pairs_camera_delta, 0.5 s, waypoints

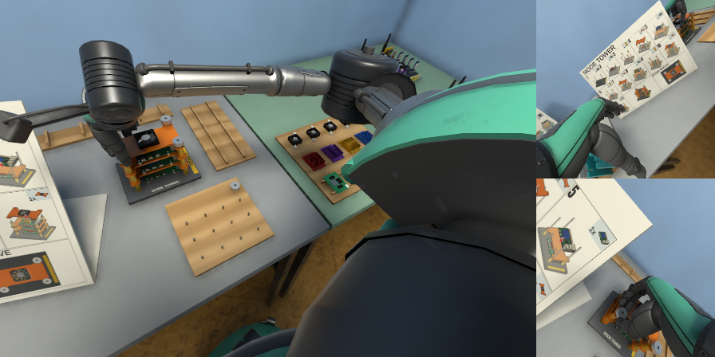R -269 -44 464, -10 61 79, -67 -63 40, 19, tips 14 29 125, 23 64 125, 5 63 125, -10 42 58, -22 41 53. L -518 229 101, -9 62 78, 29 76 -58, 96, tips 15 12 123, 21 -106 124, 4 -106 125, -13 -107 122, -28 -104 102. Base. Head -46 46. Camera 483, 9 -62 -78

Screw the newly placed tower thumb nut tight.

R: position x=+2 y=-2 z=+0 rotation rx=+5.0 ry=-34.6 rz=-43.4 grip=+8 thumb thumb_x=+1 thumb_y=-4 thumb_z=+0 index index_x=+0 index_y=+4 index_z=+0 middle middle_x=+1 middle_y=+5 middle_z=+0 ring ring_x=+0 ring_y=-3 ring_z=+4 little little_x=+1 little_y=-3 little_z=+3 | L: position x=+0 y=+0 z=+0 | base forward=+0 left=+0 turn_left=+0.0
